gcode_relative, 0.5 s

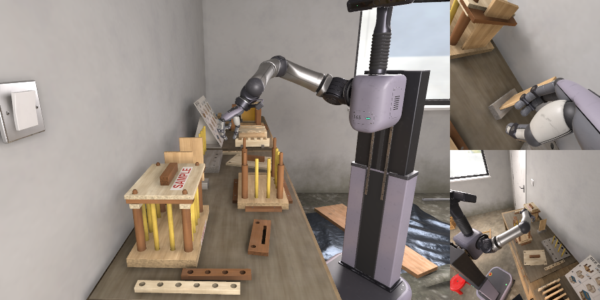R 596 -254 224, -1 -2 -100, 88 -48 0, 20, tips 12 23 105, 20 56 105, 5 56 106, -8 34 55. Base. Camera 1243 582 483, -57 -77 -28, -80 60 -2

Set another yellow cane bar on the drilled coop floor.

G91 G1 X-19.3 Y-118.3 Z1.2 A0.2 B-0.2 C-4.6 S20.7
